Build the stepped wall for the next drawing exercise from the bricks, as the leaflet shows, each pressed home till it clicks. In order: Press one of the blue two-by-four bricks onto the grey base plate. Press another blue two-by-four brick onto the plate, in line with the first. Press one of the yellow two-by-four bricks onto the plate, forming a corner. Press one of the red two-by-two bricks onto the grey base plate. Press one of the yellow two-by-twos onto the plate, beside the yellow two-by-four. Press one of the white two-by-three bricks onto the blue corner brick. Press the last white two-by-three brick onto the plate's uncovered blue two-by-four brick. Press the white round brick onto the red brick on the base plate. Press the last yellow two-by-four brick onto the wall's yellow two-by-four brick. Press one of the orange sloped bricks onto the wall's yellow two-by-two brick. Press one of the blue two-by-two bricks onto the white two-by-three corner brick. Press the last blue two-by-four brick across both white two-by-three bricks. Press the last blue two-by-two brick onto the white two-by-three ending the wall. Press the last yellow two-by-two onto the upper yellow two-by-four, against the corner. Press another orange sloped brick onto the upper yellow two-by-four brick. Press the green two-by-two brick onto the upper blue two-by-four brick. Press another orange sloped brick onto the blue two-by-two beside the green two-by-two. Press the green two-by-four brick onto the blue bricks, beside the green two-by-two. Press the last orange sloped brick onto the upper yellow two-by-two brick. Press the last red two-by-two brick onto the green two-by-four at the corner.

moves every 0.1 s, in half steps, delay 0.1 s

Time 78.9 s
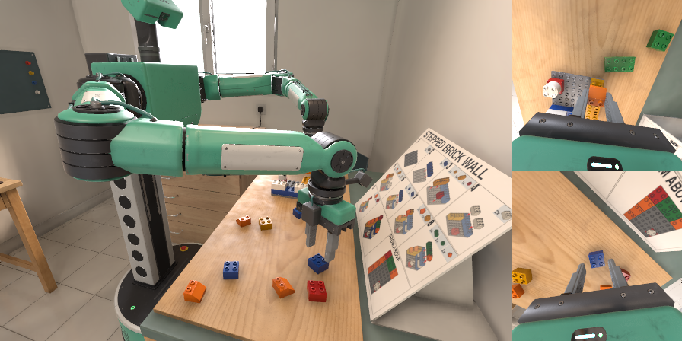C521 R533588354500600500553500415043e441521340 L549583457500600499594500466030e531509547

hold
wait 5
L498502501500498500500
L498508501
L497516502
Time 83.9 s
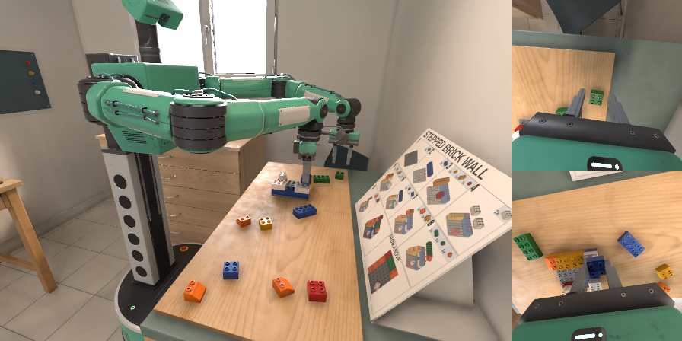C521 R541580432499600500469500405030e474520369 L586585483499600500591500459043e530513556

R498508505
R497502499
hold
hold
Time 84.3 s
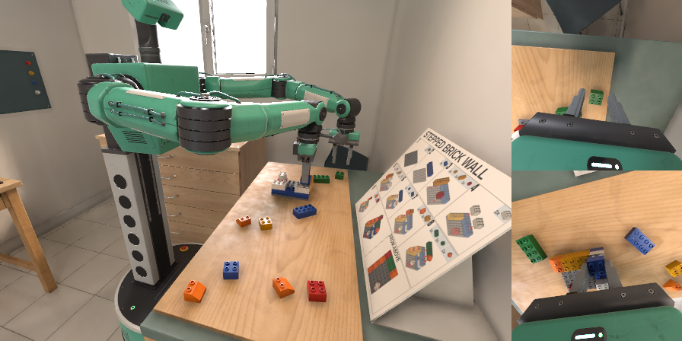C521 R541582434499600500467500406030e474521369 L586585482500600500591500459043e530513556

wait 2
R496500497 L496498497
hold
R496498497
R497498499
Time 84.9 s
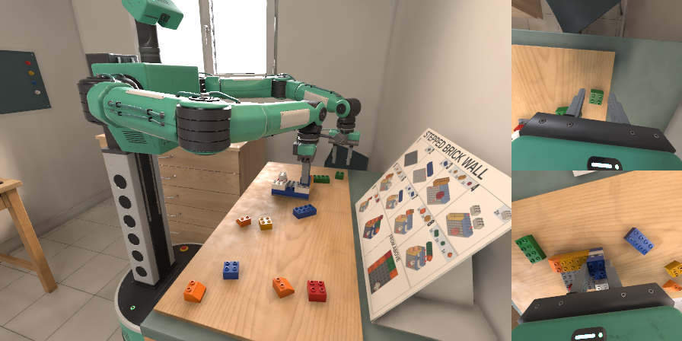C521 R541582433500600500467500406030e474521369 L586585482500600500591500459043e530513556

hold
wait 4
R497502499500502500500
R497506499500504500500
R497508499
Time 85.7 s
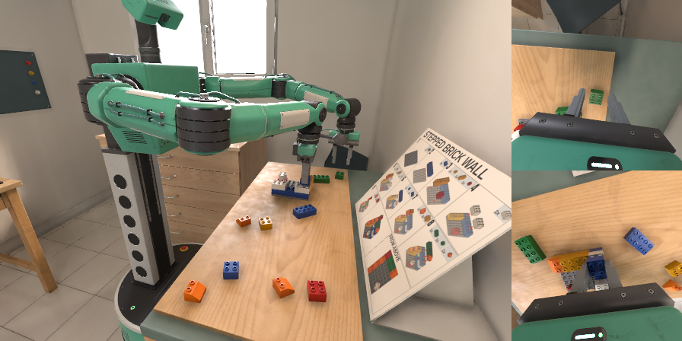C521 R541583433499600500466500406030e474521369 L586585482500600500591500459043e530513556

R498506501
R498504501
R498506501
R497510499
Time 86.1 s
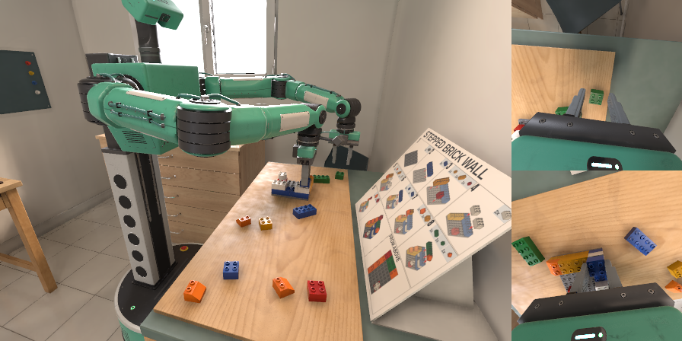C521 R541584433499600500466500406030e474522369 L586585482500600500591500459043e530513556

R497516499
R497518499
R497516499
R497516499
hold
